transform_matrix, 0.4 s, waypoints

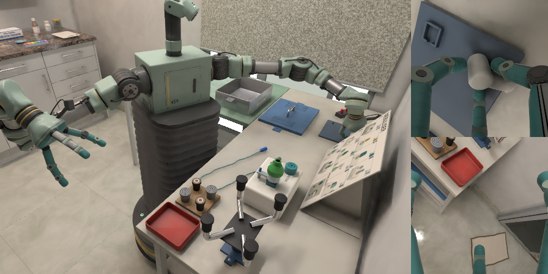R 366 -443 256, 59 52 -62, 69 -73 5, 142, tips 0 -82 147, 71 41 147, -71 41 147. L 517 678 43, -1 46 -89, 97 -21 -12, 35, tips 0 25 147, 23 -13 147, -21 -12 147. Base. Camera 977 -471 705, -68 46 -57, 54 84 4
right matrix: 0.425 0.687 0.590 0.366 0.452 -0.725 0.519 -0.443 0.784 0.046 -0.618 0.256; gripper: 0.142; thumb: 0.000 -0.082 0.147; index: 0.071 0.041 0.147; middle: -0.071 0.041 0.147
left matrix: 0.243 0.970 -0.009 0.517 0.860 -0.211 0.464 0.678 0.448 -0.121 -0.886 0.043; gripper: 0.035; thumb: 0.000 0.025 0.147; index: 0.023 -0.013 0.147; middle: -0.021 -0.012 0.147
base: 0.000 0.000 0.000

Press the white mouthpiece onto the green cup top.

left gripper: 0.012; thumb: 0.000 0.021 0.147; index: 0.015 -0.009 0.147; middle: -0.018 -0.010 0.147
